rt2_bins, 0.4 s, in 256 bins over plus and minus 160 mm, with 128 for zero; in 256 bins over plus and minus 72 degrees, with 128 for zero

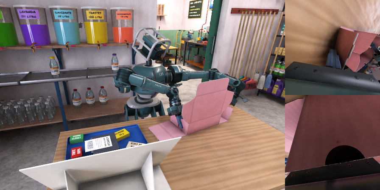R 506 36 879, 61 7 -79, -11 99 0, 2. L 424 384 876, 9 -59 -81, 11 -80 59, 0. Base. Camera 1210 -424 1429, -87 27 -40, 30 95 0

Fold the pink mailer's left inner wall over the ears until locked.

0 128 128 128 128 128 128 255 128 123 135 128 128 128 255 128 128 128
